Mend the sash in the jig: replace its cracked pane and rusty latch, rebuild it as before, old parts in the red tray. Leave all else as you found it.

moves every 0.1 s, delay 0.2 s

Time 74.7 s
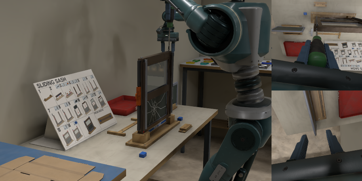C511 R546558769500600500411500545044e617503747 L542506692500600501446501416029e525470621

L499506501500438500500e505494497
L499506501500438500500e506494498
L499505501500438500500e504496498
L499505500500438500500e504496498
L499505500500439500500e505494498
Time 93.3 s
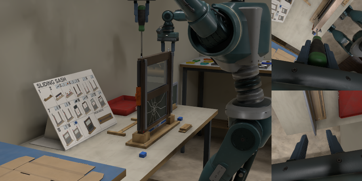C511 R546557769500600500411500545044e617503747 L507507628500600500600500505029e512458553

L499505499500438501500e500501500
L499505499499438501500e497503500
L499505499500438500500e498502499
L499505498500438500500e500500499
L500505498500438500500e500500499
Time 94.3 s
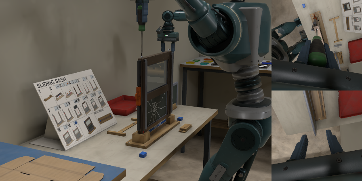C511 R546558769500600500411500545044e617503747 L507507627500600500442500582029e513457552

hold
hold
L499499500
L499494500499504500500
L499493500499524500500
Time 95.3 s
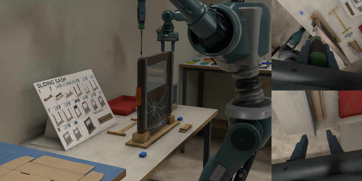C511 R545557769500600500411500545044e617503747 L507505627500600500498500600029e509461553

L500500501499561499500e489513504
L500501501500560499500
L501500501500560500500
L501500501500561500500e490513505
L501500501500561500500e493510505
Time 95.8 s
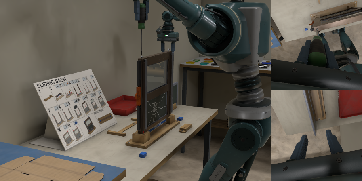C511 R546558769500600500411500545044e617503747 L507505627500600500588500547029e503468555

L501500501500561499500e497504502
L501500500499560499500e500500501
L501500500500560500500e500500500
L501500500500560500500e501499499
L501500500500561500500e499501500
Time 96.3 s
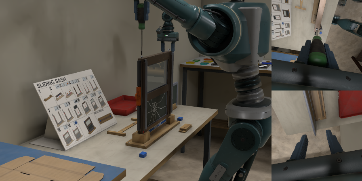C511 R546558769500600500411500545044e617503747 L507505628501600500582499443029e499472557

L501500500500561500500e500500500
L500500500500561500500e499502500
L500500499500560499500e501499499
L500500499499560499500e500500500
L501501499500560500500e500501499
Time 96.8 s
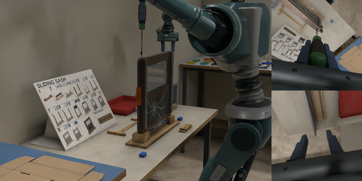C511 R546558769500600500411500545044e617503747 L507505628500600500487500401029e499473557

L501504499500557500500e497506500
L500507499500537500500e496507500
L500509500500510499500
L500506501500478500500
L499506501500453500500e506492496
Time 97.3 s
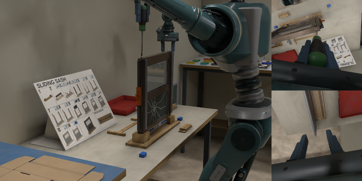C511 R546557769500600500411500545044e617503747 L508507627500600500416500445029e498475557

L499506501500441500500e508488495
L499506501501439500500e509488495
L498506501500438500500e509488496
L498506501500438500500e510488496
L498506501500438500500e510487496
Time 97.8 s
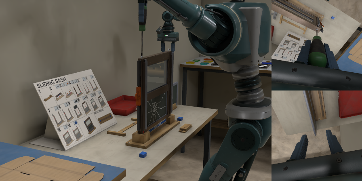C511 R546558769500600500411500545044e617503747 L508507627500600500487500401029e502470555

L498505500500438500500e511487497
L498505500500438500500e510488497
L498505500500438501500e508491498
L498505500500438501500e509490498
L498505499500438501500e512488498
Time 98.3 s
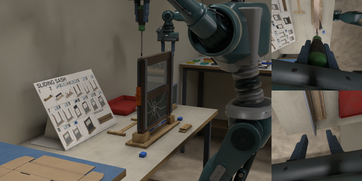C511 R546558769500600500411500545044e617503747 L507506628501600500582500443029e507463553

L498505499500438500500e515486498
L498505499500438500500e511490499
L498505499500438501500e506494499
L498505499500438501500e501499499
L499505498500438500500e498502499
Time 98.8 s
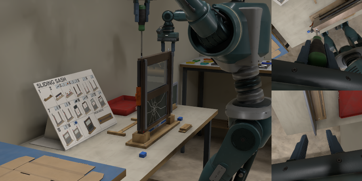C511 R546558769500600500411500545044e617503747 L507507628501600500593499537029e513457553

L499505498500438500500e497503499
L499505498500438500500e500500500
L499505499499438500500e501500500
L500505499499438500500e501500500
L500505499499442500500e498502500
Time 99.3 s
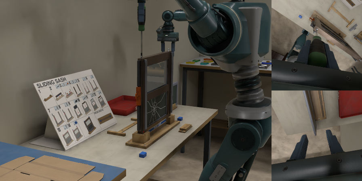C511 R546558769500600500411500545044e617503747 L507506627500600501499499600029e514457552

L500505499500462501500e497502499
Le498502500
L499505499499496500500
hold
hold
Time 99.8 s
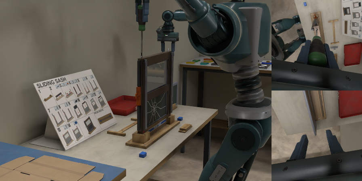C511 R546558769500600500411500545044e617503747 L508506627500600501438499579029e513457552

L499500499
L499495500500503500500
L499493500500524500500
L500495500499546500500e489509502
L499499500499558500500e487512503
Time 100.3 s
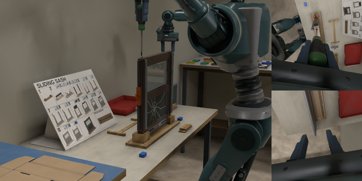C511 R545558769500600500411500545044e617503747 L507506627500600500439500579029e513457552

L499500501500560500500
L500500501500560499500
L500500501499560499500e487513504
L500500501499561500500
L500500501500561500500
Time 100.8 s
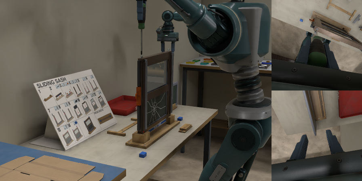C511 R545558769500600500411500545044e617503747 L507504627501600500541500591029e506464553

L500501501500560499500e490514504
L501500501500560499500
L501500501500560500500e492512506
L501500501500561500500e496505503
L501500500499561500500e499501502
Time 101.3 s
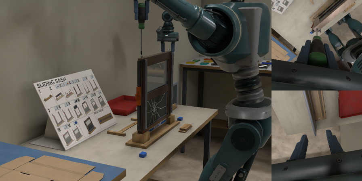C511 R546558769500600500411500545044e617503747 L507504628500600500600500505029e501471556

L501499500499561500500e501498500
L501500500500560500500e500500500
L501500500500560499500e500500500
L501500500500561499500e501499499
L500500500500561499500e500500500
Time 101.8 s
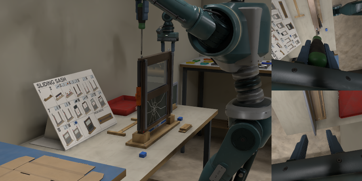C511 R546558769500600500411500545044e617503747 L507504628500600500551500414029e500472557

L500500500500560500500e500499499
L500500499500560500500e498503500
L501502499500561500500e499502499
L500504499500557499500e498505500
L500507500500536499500e497506500
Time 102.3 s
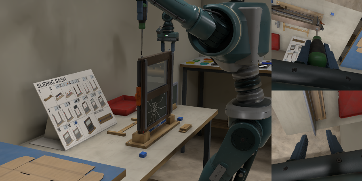C511 R545558769500600500411500545044e617503747 L508504627500600500456500410029e499473557

L500509500500510500500
L500506500500478500500
L500506501500453500500e506491496
L499506501500441500500e508488495
L499506501500439500500e509487495
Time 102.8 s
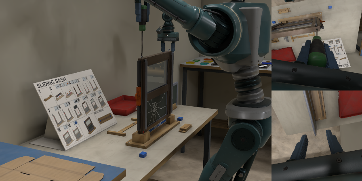C511 R546557769500600500411500545044e617503747 L508506627500600500430500429029e499474556

L499506501500438500500e509488495
L498506501500438500500e510488496
L498506500500438500500e511488496
L498506500500438500500e511487496
L498505500500438501500e511488497
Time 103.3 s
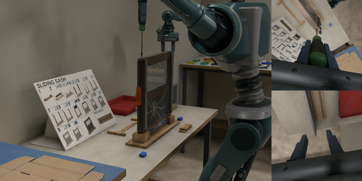C511 R546558769500600500411500545044e617503747 L508506628500600500520500402029e504466554

L498505500500438501500e509491498
L498505499500438500500e510490498
L498505499500438500500e512487498
L498505499500438500500e514486499
L499505499500438501500e509492500
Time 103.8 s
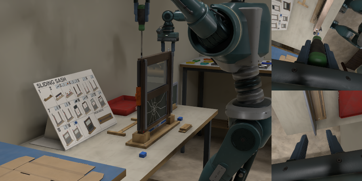C511 R546558769500600500411500545044e617503747 L507506628501600500599499483029e510460553

L499505499499438501500e501499500
L499505499500438500500e499501500
L498505499500438500500e500500499
L499505498500438500500e499501499
L499505499500438500500e499501499
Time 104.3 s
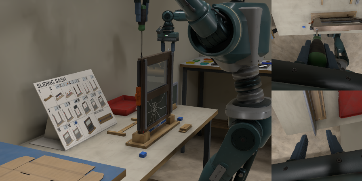C511 R546558769500600500411500545044e617503747 L507506627500600501560499580029e514457553

L499505499500438500500e501499500
L500505499499438500500e500500500
L500505499499442500500e499501500
L500505499500462500500e499501500
hold
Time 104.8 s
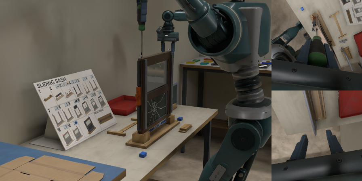C511 R546558769500600500411500545044e617503747 L507506627500600500457500590029e514456552

hold
L499505500499499500500
hold
hold
L499500499
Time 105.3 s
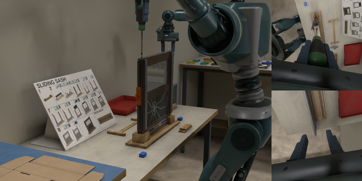C511 R546558769500600500411500545044e617503747 L508506627500600500438500579029e514456552

L499495499500503500500
L499493500500523500500
L500495500500546500500e489510502
L500499500499558500500e486513502
L499500501499560500500
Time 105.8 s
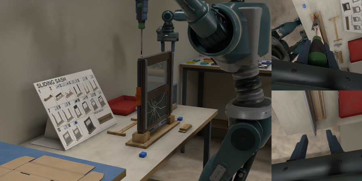C511 R546558769500600500411500545044e617503747 L507505627500600500449500586029e513457552

L499500501500560500500e486514503
L500500501500560499500
L500500500499561499500e489514504
L500501501499561500500
L501500501500560500500
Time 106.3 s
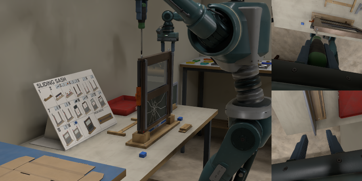C511 R546558769500600500411500545044e617503747 L507504627500600500560500580029e506464553

L501500501500560499500e490512504
L500500501500561499500
L500500501500561500500e496505503
L501500500500560500500e498503502
L501500500500560500500e500499501
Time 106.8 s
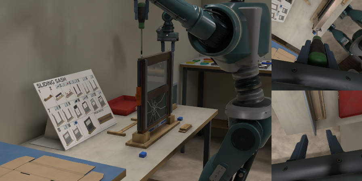C511 R545558769500600500411500545044e617503747 L507504627501600500599499483029e500472556

L501500500500561500500e499501501
L501500500500561500500e501499500
L501500500500561500500e501499500
L501500500500560500500e500500501
L500500500500560500500e500500500
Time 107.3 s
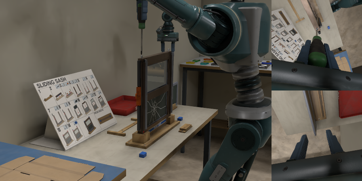C511 R546558769500600500411500545044e617503747 L507504627500600500530500405029e500472556

L500500499499561499500e499501500
L500501499499561499500e500500499
L500504500500556500500e498503500
L500507500500536500500e497506499
L500509500500510500500e498505498
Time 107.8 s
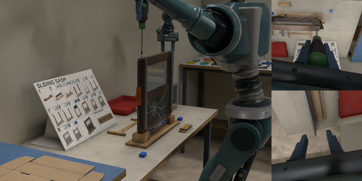C511 R545558769500600500411500545044e617503747 L507504627500600500437500422029e499473557

L500507500500478500500e502498497
L500506500500454500500e506492495
L499506501500442500500e508489495
L498506501500439500500e509488495
L498506501500438500500e509488496
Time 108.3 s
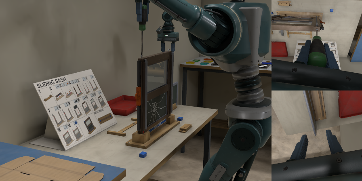C511 R546558769500600500411500545044e617503747 L508506627500600500446500416029e500472556

L498506500500438500500e510488496
L498506500500438500500e510488496
L498506500500439501500e511487497
L498506500500439501500
L498506499500438500500
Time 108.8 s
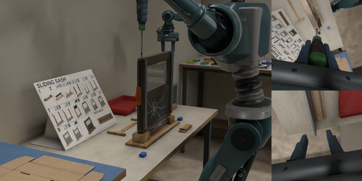C511 R546558769500600500411500545044e617503747 L507506628501600500550500413029e506465554

L498506499500438500500
L498506499500438500500e513487499
L498505499499438500500
L498505499499438500500e508492500
L498505499499438501500e502499500
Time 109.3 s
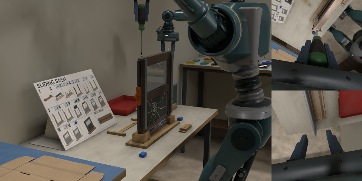C511 R546558769500600500411500545044e617503747 L507506627501600501600499504029e511458552

L499505498500438501500e501500499
L499505498500439500500e500500499
L500505498499439500500e498501500
L500505499499438500500e497502500
L500505499499438500500e500500500
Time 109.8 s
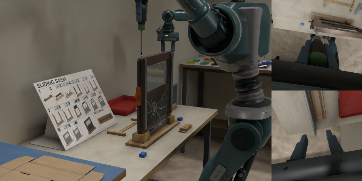C511 R546557769500600500411500545044e617503747 L507506627500600501552499585029e514456552

L500505499500438500500e499501500
L500505499500438500500e499501500
L500505499500439500500e500500500
L500505499500443500500
L500505500499462500500
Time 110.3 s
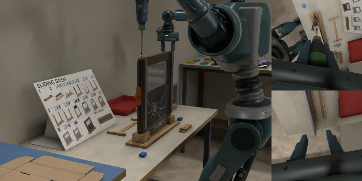C511 R546558769500600500411500545044e617503747 L507506627500600501439500579029e514456552

L499505500499484500500
hold
hold
R500490487 L500489499
R501480472 L502476496
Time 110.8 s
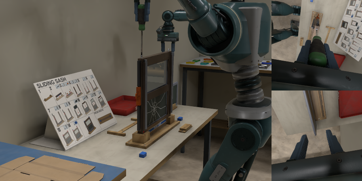C511 R546558769500600500411500545044e617503747 L508506627500600500411500546029e516455552

R502469458 L514475480
R503464450 L528487464500500500500
R503461445e504486497 L535500454500504499500e504516456
R503462445e499484497 L534509455500512499500
R502463446e495484497 L524519469500527499500
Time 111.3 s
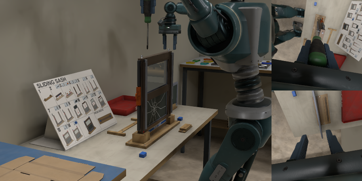C511 R547544750500600500411500545044e621500747 L515498617500600500412500547029e519454545

R500465445500500500500e488482496 L513526485500542499500
R495470443e481478494 L505530495499549499500
R490476440 L501528499500547500500
R484483438 L500522500500537500500
R480490438499501500500 L500515500500526500500
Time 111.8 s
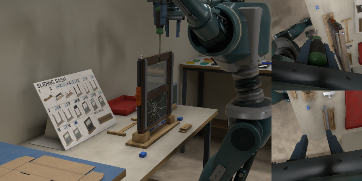C511 R546526721500600501411500545044e616491745 L524510606500600500456500590029e515466532

R476496439e456477481 L500507500500513500500
R474499439e453478476
R473500439e452480472
R473501439e452484469 L500500500
R474501442500500501500e456486466
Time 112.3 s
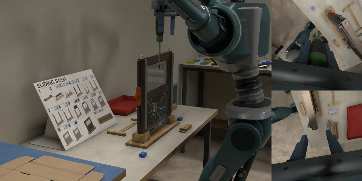C511 R535522688501600500411500546044e595479736 L524515606500600500486500599029e511471532

R476501447e460490465
R481500459e470493471
R487500472e481496479
R493500486 L500500500500501500500
hold
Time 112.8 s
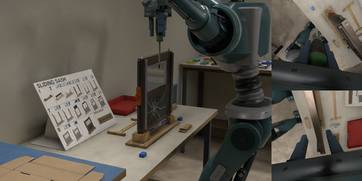C511 R524523662500600501411500546044e573472719 L523515605500600500486500599029e511470532

hold
hold
hold
R500513500500500500491
R501527500
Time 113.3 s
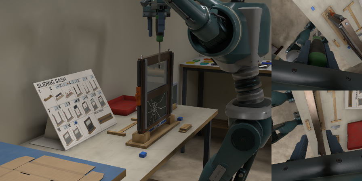C511 R523523659500600500411500546044e571472716 L523515605500600500487500599029e511471532

R501540500
R501545500e493516505
R501540499e493513503
R501530499
R501522499
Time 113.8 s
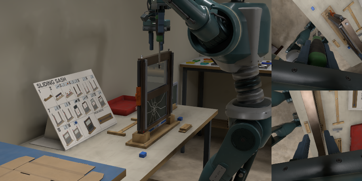C511 R523540659500600500411500546035e568478718 L523515605500600500487500599029e511471532

R501516500
R500508500
R500502500
hold
R500500500500501500465
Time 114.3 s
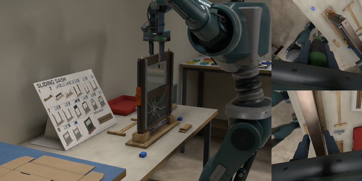C511 R523548659500600500411500546035e566482719 L523515605500600500487500599029e511470532

hold
R500500500500500500500
hold
hold
hold
R500498500
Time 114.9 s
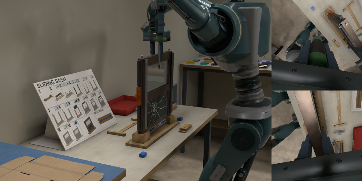C511 R523548659500600500411500546022e566482719 L523515605500600500487500599029e511471532

R500494500
R500491500
R500490500
R500492500
hold
hold
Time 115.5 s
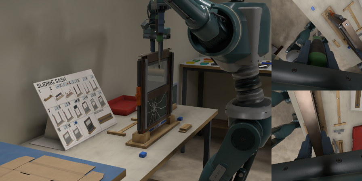C511 R523545659500600500411500546022e567481719 L523515605500600500487500599029e511470532

hold
R500495500
R500488500
R501476501
R504469503e510485500
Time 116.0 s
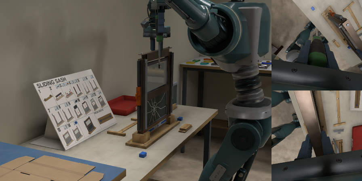C511 R523543659500600500411500546022e567481719 L523515605500600500487500599029e511470532

R516473515e522487511
R530483528e534494525
R541494538e544503535 L501499501
R545499543e551508537
R547501544e557513535
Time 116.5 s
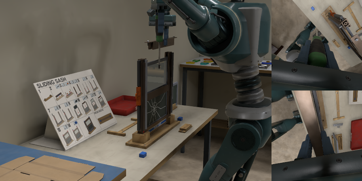C511 R529532665500600500411500546022e576476724 L523515605500600500487500599029e511471532

R548501544500500499500e561517531
R548502544e564522526
R548502544e567525520
R548502544
R548502545
